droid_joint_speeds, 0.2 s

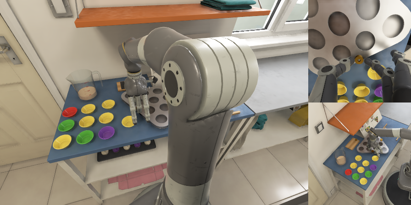R joints 51 5 43 108 -28 83 166, 494 -82 809, -2 0 -100, -96 30 2, 28, tips 0 -27 176, 30 97 176, 0 24 178, -30 96 176. Torso joints 423. Base. Head -31 42. Camera 12 114 1299, 63 -38 -67, -52 -86 0

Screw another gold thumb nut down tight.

[0.00, 0.00, 0.00, 0.00, 0.00, 0.00, 0.00, 0.79, 0.000, 0.000, 0.000, 0.000, 0.012, -0.006, 0.000, 0.000, 0.000, 0.000, 0.012, -0.006, 0.000, 0.000, 0.000, 0.00, 0.00, 0.00]
